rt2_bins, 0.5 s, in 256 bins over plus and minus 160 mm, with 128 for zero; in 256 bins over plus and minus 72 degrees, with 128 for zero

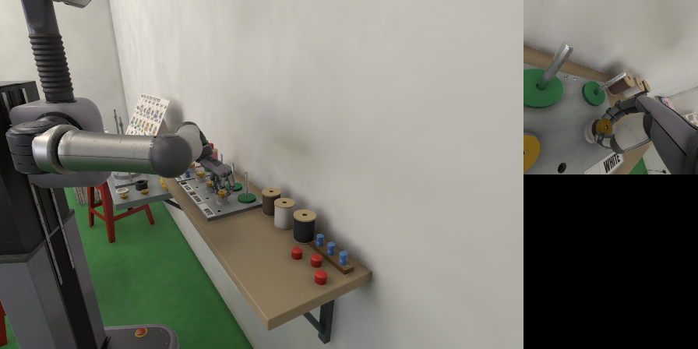R 433 48 49, -1 -3 -100, 89 -46 1, 20, tips 13 22 104, 20 54 105, 6 55 105, -8 36 47. Base. Camera 491 -835 462, 7 92 -38, 100 -7 -1

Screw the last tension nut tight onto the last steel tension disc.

0 143 128 128 131 128 128 166 125 112 131 129 137 130 128 137 130 128 128 128 128 128 128
